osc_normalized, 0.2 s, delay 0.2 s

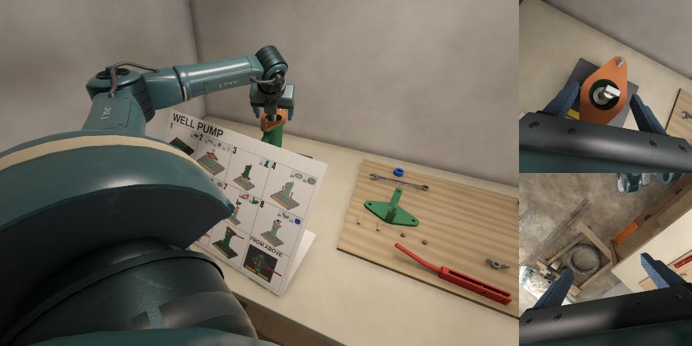R 357 -382 368, 0 0 -100, 0 100 0, 110. L 510 598 208, 39 39 -84, 70 -71 0, 84. Base. Head 54 40. Camera 79 69 557, 45 62 -64, 81 -58 0

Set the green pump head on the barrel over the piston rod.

[0.000, 0.000, 0.000, 0.000, 0.000, 0.000, -1.00, 0.003, -0.003, 0.200, 0.000, 0.000, 0.000, -0.53, 0.000, 0.000, 0.000, 0.000, 0.000]
